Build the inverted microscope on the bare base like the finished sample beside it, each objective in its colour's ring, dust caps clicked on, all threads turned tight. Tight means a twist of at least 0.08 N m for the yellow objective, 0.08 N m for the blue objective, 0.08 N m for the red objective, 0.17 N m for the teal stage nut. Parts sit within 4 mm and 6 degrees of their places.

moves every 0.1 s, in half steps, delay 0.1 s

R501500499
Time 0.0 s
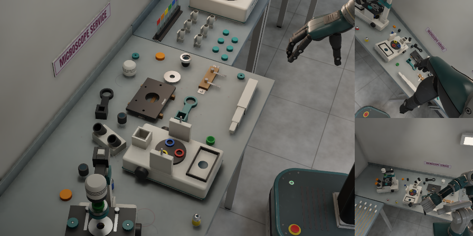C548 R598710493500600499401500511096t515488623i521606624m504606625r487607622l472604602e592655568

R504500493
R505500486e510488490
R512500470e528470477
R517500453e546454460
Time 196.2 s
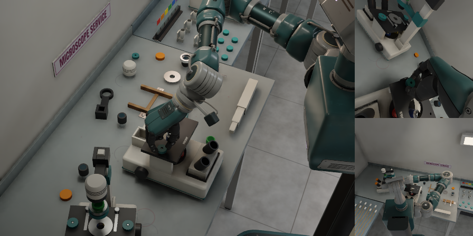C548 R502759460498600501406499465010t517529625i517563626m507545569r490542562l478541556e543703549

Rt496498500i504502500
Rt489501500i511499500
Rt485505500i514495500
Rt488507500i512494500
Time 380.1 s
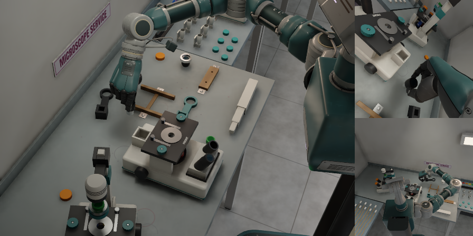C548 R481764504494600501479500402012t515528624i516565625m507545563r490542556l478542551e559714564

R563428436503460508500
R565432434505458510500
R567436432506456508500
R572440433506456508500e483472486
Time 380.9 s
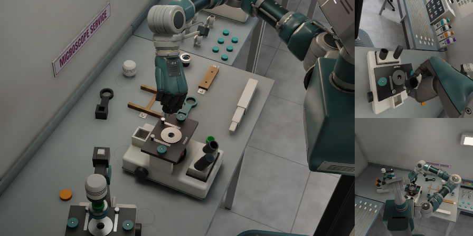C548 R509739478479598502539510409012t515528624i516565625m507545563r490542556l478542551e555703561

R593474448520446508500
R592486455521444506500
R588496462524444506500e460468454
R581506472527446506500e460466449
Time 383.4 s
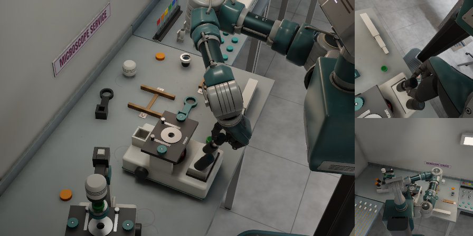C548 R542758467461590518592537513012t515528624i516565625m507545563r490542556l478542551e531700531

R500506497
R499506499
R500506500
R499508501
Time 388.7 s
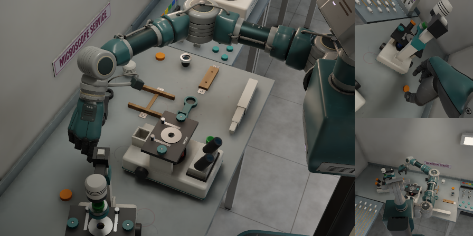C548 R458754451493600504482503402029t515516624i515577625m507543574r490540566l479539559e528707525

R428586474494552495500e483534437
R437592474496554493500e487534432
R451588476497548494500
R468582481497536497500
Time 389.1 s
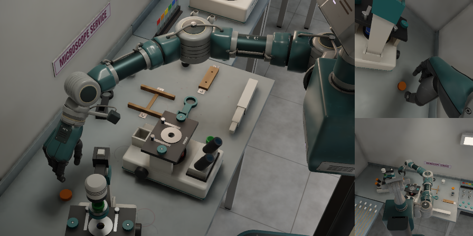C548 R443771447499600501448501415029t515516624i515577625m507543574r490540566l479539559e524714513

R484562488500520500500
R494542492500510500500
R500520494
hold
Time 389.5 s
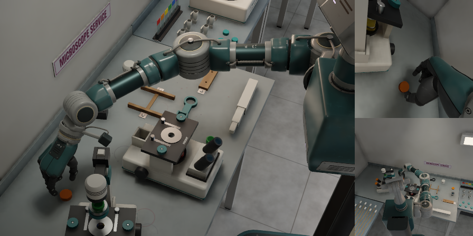C548 R439783445501600500437500423029t515516624i515577625m507543574r490540566l479539559e524721505

hold
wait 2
R503510500501500501500
R503522503
R504538504
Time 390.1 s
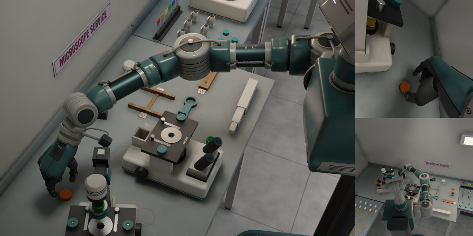C548 R439784445500600500437500423029t515516624i515577625m507543574r490540566l479539559e524722505

R504544501t500503500i500497500
R503538500t500505500i500495500
R501526499t500502500i500498500
R503510497t501507499i501493499m500500498r500500499l500500499
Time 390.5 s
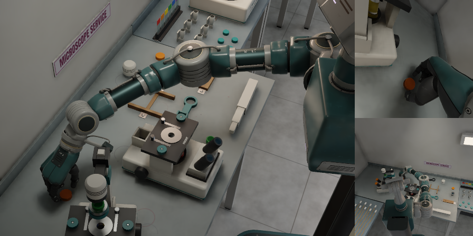C548 R439792446500600501437501423025t515519624i515575625m507543574r490540566l479539559e524727503

Rt500500501i500499500m499500500r500499500l500500501
Rt500506499i500493499m500500499r500500499l500500499
Rt501509498i501490498m500500497r500500497l500500497
Rt501515497i502485497l501500497
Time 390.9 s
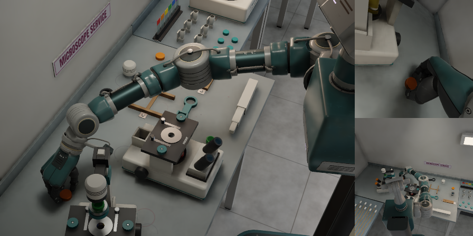C548 R439794446500600501437500423020t515522624i515570625m506543574r490540566l479539559e524728502

Rt501515497i502486497m500500497r500500497l501501497
Ri502486496m500500497r500500497l501501498
Rt501516496i502485496m500500497l500500498
Rm500500497r500500497l500500498
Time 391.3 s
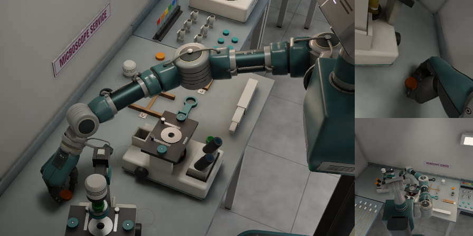C548 R439794446500600501437500423015t515525624i516567625m506544569r490540562l479540555e524727502

Ri501485496m500500497l500500498
Rm500500497r500501497l500501498
R504488498
R504474498501498501500m500501498l500501498
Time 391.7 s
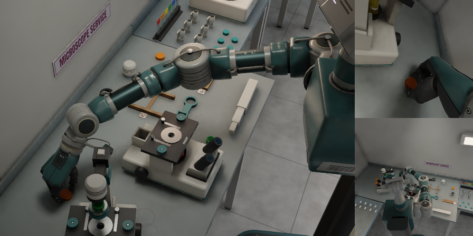C548 R439794446500600501437500423015t515525624i515567625m506544565r490540558l479540553e524727502

R509450503500494503500r500501499
R517430505502488504500e497456535
R534412510506476505500
R555404508507464507500m500501499r499501499l500501500
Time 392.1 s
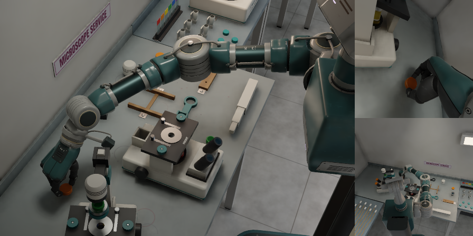C548 R440785447498600501440500420015t515525624i515567625m506545563r490541557l478541551e524722508

R572406508509456508500
R582408506509454508500
R591416500510452507500e514456552
R595420496510450507500
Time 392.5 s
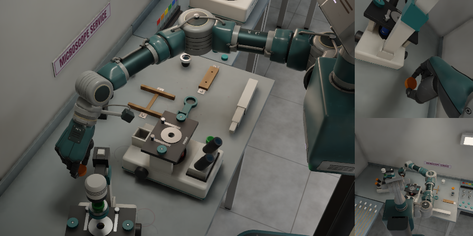C548 R453766449491599506464502407016t515525624i515567625m506546562r490542556l478542551e526712521

R600428496512448508500
R603432496513448507500e515460531
R607438494514448508500e513460524
R610442494516446507500e515464522
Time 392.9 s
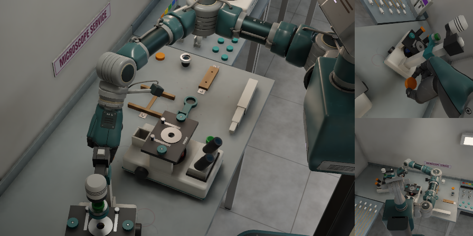C548 R472751448482598509498509400016t515525624i515567625m506546562r490542556l478542551e530703530

R613450497516444507500e512472517
R615456498517442505500e510468510
R616466499520440505500e507470504
R615470501523440505500e504468496
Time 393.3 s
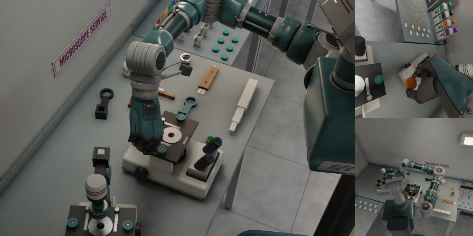C548 R494741447473596511535521408016t515525624i515567625m506546562r490542556l478542551e533696534

R610478502524438504500
R605488505526438502500
R598498507527440501500
R591506509528440499500e491478469
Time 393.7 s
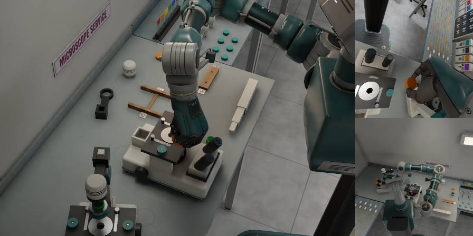C548 R516736448464592513567536435016t515525624i515567625m506546562r490542556l478542551e534690533

R582516509528440496500
R571526509530442495500
R558544508529444492500
R544558506529446489500
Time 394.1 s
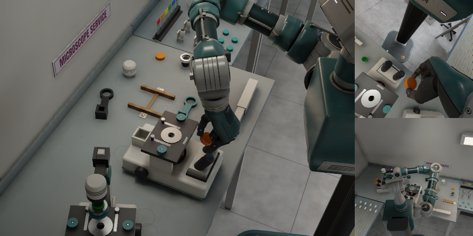C548 R533739450459590515587544476016t515525624i515567625m506546562r490542556l478542551e531687525

R524570504524458489500
R507572501515470492500e483532468
R497558503507484496500e491528486
R494536503
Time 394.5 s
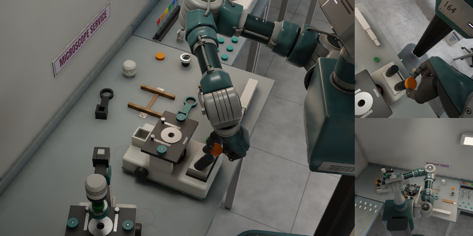C548 R538752452460590517591539511016t515525624i515567625m506546562r490542556l478542551e526693516

R497516500
R499504499500500500500
hold
hold
hold
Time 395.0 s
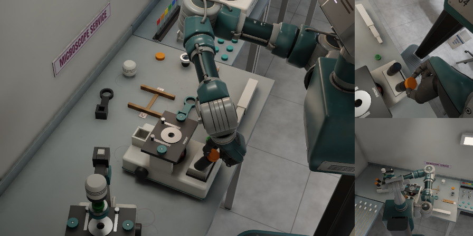C548 R537757452460590517591538514016t515525624i515567625m506546562r490542556l478542551e526695516

R500502497
R497506497500500503500
R496510499
R497508500
R499506499
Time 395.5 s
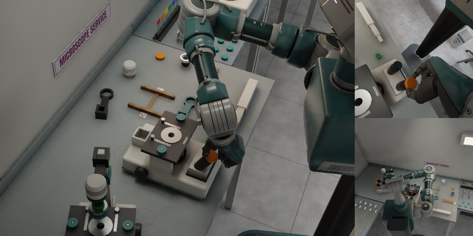C548 R536758452459590517591539514016t515525624i515567625m506546562r490542556l478542551e526696516

R499506499
R500506500
R500506500
R500506500
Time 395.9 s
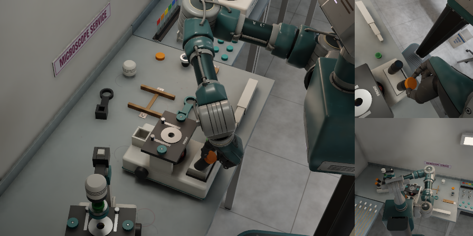C548 R536760453459590517591539514016t515525624i515567625m506546562r490542556l478542551e526697516

R499506499
R499506499
R499506499
hold
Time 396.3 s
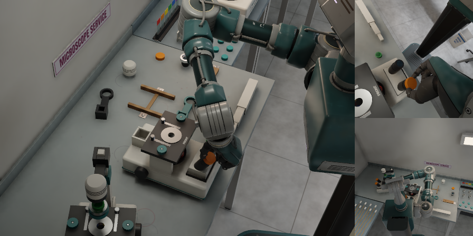C548 R535761453459590517591539514016t515525624i515567625m506546562r490542556l478542551e526698516

hold
R501500499
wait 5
Rt500509498i501490498
Rt500502500i500498500
Rt500499500i500501500
Rt500499500i500501500
Rt500498500i500502500
Rt500498500i500502500
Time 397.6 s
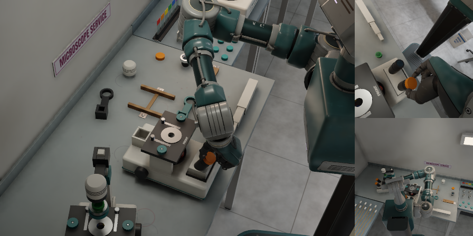C548 R535761453459590517591539514020t515523624i515570625m506546562r490542556l478542551e526698516

Rt500498500
Ri500502500m500499503r500499502l500499502
Rt500499500m500499506r500499504l500499503
Rt500499500l501498505
R503498497i500501500m500500506r500499506l501499503
R506492497m500500505l501498503
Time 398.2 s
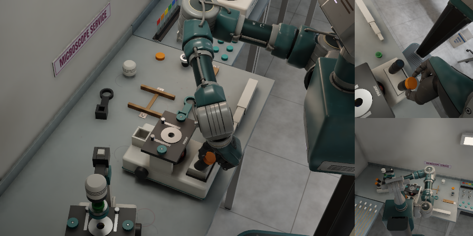C548 R535761453459590517591539514022t515521624i515572625m506544568r490541560l478541554e526698516

R510486495m500500502r500499505l501498503
R510484495m500500502r500500502l501499503
R510486495r500500502
hold
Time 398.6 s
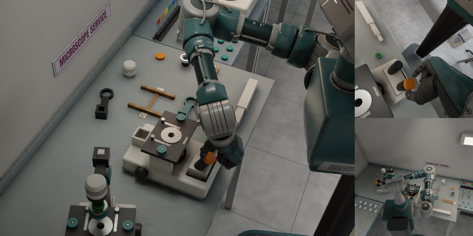C548 R536759453459590517591539514023t515521624i515573625m506544572r490540565l479538558e526697516

Rm500500501
Rt500501500i500499500m500499501
Rt500507500i500493500
Rt500511500i500488500
